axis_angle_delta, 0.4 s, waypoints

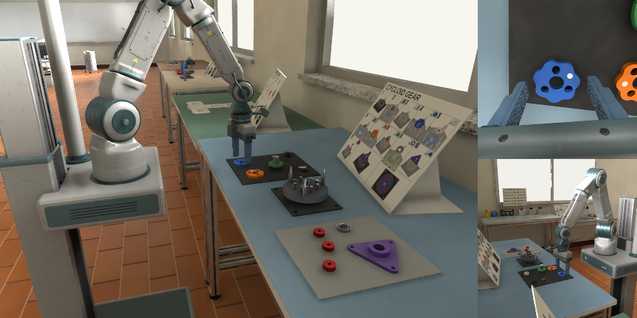R 443 91 32, 0 0 -100, 23 -97 0, 70. Base. Camera 150 -956 441, 24 90 -36, 96 -26 -1

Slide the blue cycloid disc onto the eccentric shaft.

position: 0.0 0.0 -1.1; rotation: 0.19 -0.02 -0.98 0.8
base: 0.0 0.0 0.1
